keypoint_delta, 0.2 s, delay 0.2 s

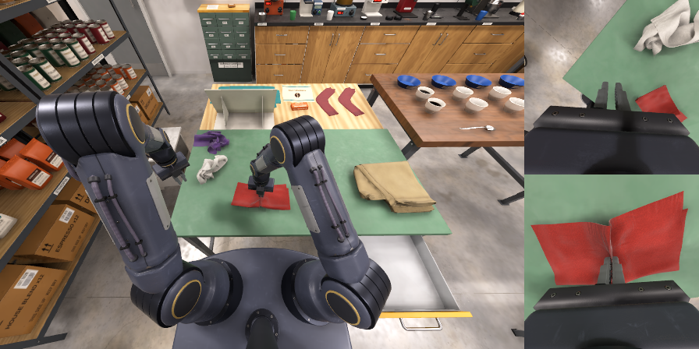R -4 752 406, 0 100 0, 99 0 -13, 2. L -334 609 396, 1 100 0, 75 0 66, 12. Base. Head 0 55. Camera 1590, 0 82 57, 100 0 0

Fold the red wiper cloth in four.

R500467500505500499496500500 L500500500
